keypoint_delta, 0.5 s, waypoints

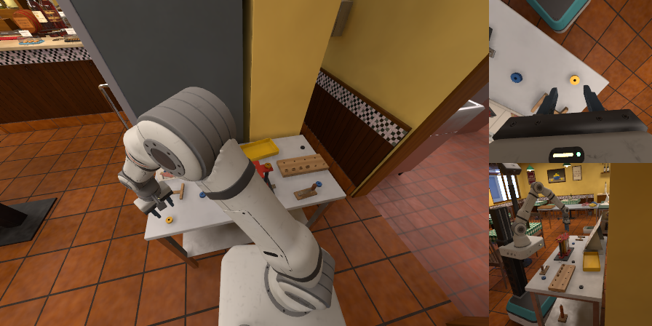R -318 608 294, 0 100 0, -61 1 -79, 50. Base. Camera 721, 0 75 66, 100 0 0

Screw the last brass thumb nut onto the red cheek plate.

R491527496495501502502500498 B500500500
